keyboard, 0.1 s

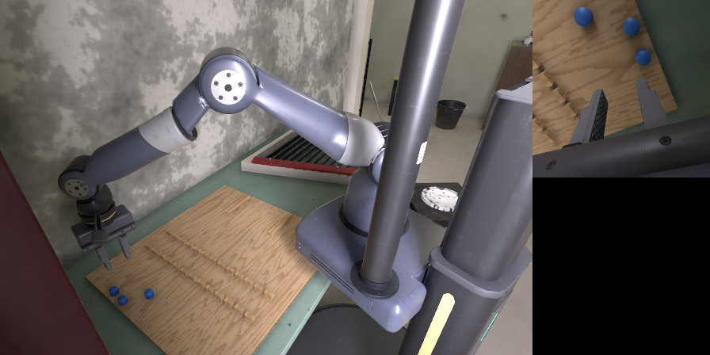R -359 528 507, 1 100 0, -73 1 -69, 34. Base. Camera 615, -1 53 85, 100 3 0

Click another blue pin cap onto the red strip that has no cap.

> a5 f9 s10
